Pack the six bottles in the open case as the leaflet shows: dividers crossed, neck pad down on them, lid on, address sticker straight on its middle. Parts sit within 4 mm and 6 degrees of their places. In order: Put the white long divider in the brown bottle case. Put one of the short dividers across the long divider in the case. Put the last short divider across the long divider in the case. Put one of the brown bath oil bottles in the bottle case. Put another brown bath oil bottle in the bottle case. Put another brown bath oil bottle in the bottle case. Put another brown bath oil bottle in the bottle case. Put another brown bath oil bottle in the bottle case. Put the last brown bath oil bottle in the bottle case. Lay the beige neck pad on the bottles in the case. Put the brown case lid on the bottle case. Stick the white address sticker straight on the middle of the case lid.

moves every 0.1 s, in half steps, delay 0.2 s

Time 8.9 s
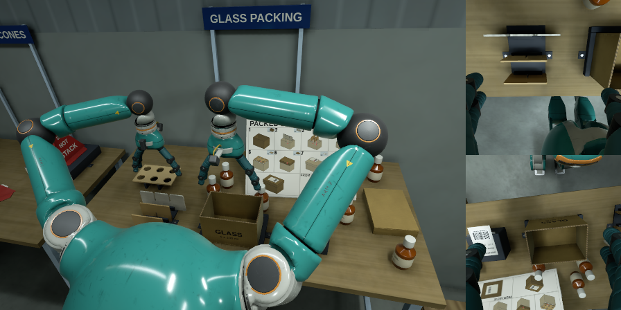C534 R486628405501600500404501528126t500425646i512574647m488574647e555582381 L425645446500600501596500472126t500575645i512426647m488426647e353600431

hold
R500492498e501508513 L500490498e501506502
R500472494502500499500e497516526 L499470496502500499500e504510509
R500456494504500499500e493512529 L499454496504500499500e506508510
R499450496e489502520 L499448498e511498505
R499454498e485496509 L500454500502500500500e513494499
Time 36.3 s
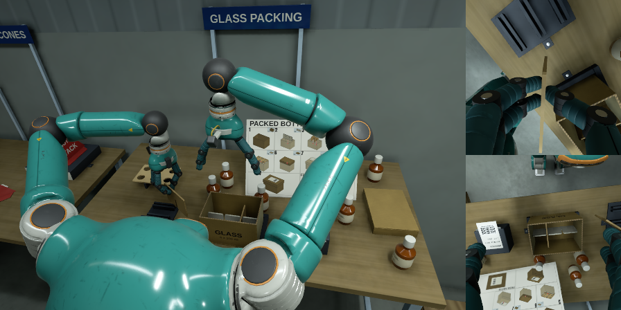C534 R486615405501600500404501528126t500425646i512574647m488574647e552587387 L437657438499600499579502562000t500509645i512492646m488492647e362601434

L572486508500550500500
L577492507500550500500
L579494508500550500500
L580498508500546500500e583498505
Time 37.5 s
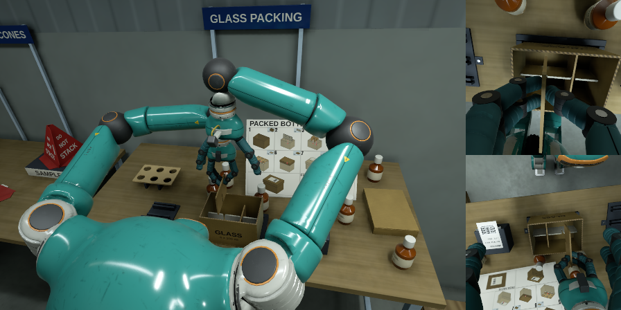C534 R486615405501600500404501527126t500425646i512574647m488574647e552587387 L478655441496600500598504479000t500509645i512492646m488492647e406603439

hold
Rt500504500i500496500m500496500 L500514500500502502500
Rt500512500i500488500m500488500 L502528500498504501500
L502540500
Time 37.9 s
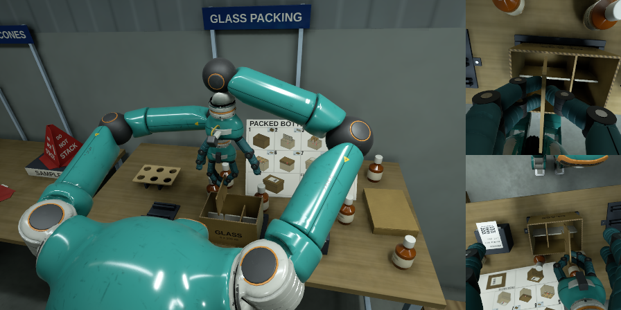C534 R486615405501600500404501527126t500425646i512574647m488574647e552587387 L478656441496600500598504479000t500509645i512492646m488492647e406604440

Rt500510499i500489499m500489499 L500546500
Rt500507499i500490499m500490499 L498556500500500502500
Rt500506500i500496500m500496500 L500562500
Rt500506500i500495500m500495500 L500558500
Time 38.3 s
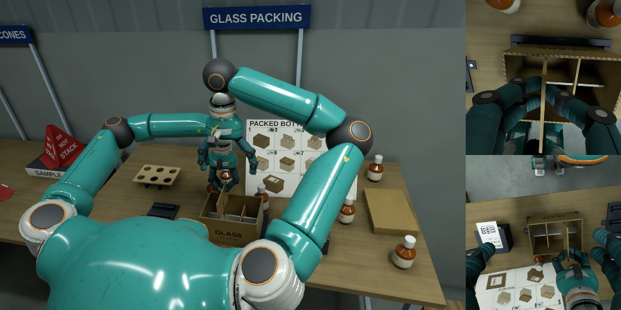C534 R486615405501600500404501528107t500437646i512561647m488561647e552587387 L479664441496600499597504477000t500509645i512492646m488492647e406608440

Rt500501500i500498500m500498500 L500546500
Rt500502501i500492500m500492500 L498538500i500506498m500509496
Rt500499500i500498500m500498500 L499534498
Rt500503500i500499500m500499500 L500538498
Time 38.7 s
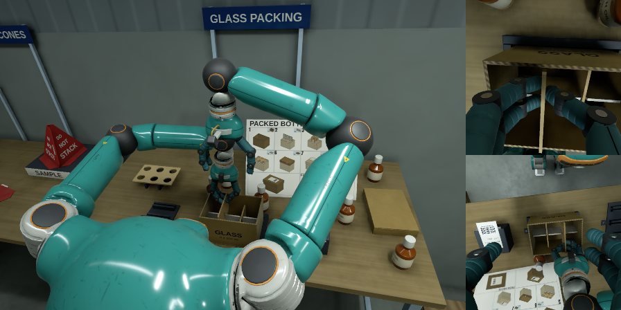C534 R486615405501600500404501527093t500444646i512554646m488554646e552587387 L479677441495600499597505477000t500509645i512492646m488492647e406616441

Rt500511500i500493500m500493500 L500540500
Rt500503500i500501500m500501500 L500534500
L500524500
Ri500504500m500504500
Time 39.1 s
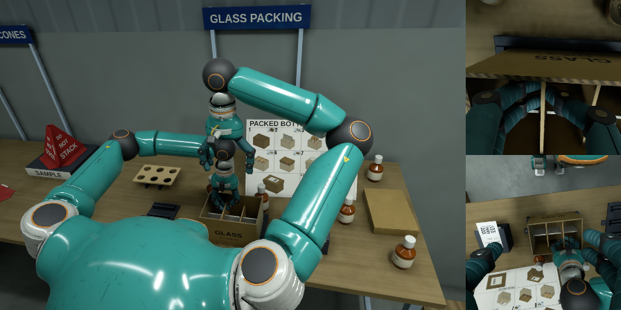C534 R486615405501600500404501527082t500449646i512549647m488549647e552587387 L478686441495600499597505477000t500509645i512492646m488493646e407620441

L500502500
hold
hold
Lt500493497i500506498m500507497
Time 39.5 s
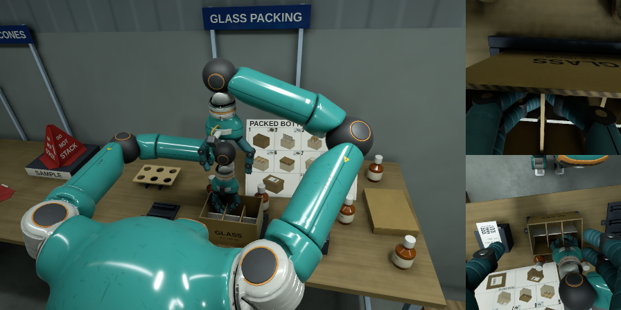C534 R486615405501600500404501527088t500447646i512552647m488552647e552587387 L478688441495600499597505477000t500509645i512492646m488493646e407621441

Lt500498499i500502499m500502499
Lt500501500i500499500m500499500
Lt500502500i500498500m500498500
Lt500503500i500496500m500497500
Lt500504500i500495500m500496500
Lt500504500m500495500
hold
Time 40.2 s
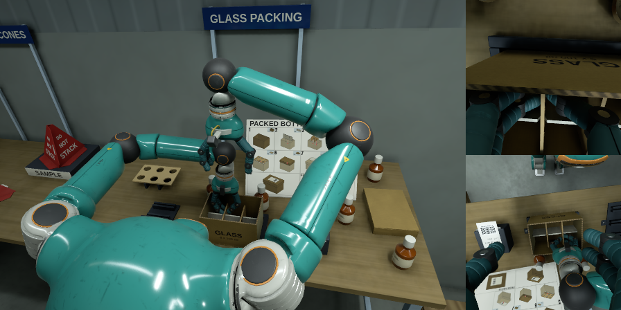C534 R486615405501600500404501527088t500447646i512552647m488552647e552587387 L478688441495600499597505477005t500512645i512489646m488490647e407621441

Lt500502500
hold
R504502501t500506500i500496500m500496500 L500496500
R523512508500502500500t500514500i500488500m500488500e521496481 L500472500
R545524518500504500500i500488500m500488500e541490459 L500446500
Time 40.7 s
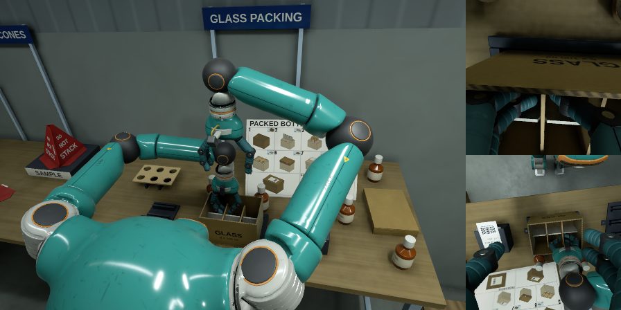C534 R486615405501600500404501527088t500447646i512552647m488552647e552587387 L478688441495600499597505477012t500515645i512486647m488486647e407621441

R568534525500506500500t500508500i500488500m500488500e555488440 L502430500
R583544531500508500500i500488500m500488500e557490430 L500424502498498500500
R594550536500510500500t500502500i500488500m500488500e556506436 L487430511494482500500
R596550537500512500500t500509500i500489500m500489500e550526451 L473444524489464501500
